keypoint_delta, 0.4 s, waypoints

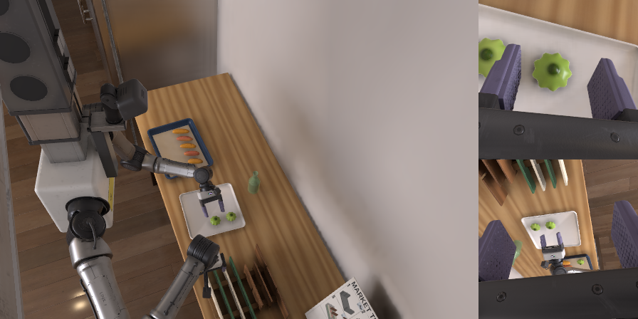R -39 1301 523, 4 100 7, -96 6 -28, 94. L -28 1645 932, 30 60 -74, -92 0 -38, 66. Base. Camera 2579, 4 80 60, 100 -5 0

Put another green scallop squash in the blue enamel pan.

R500500500499500501499500501 L501502497501500500501500501
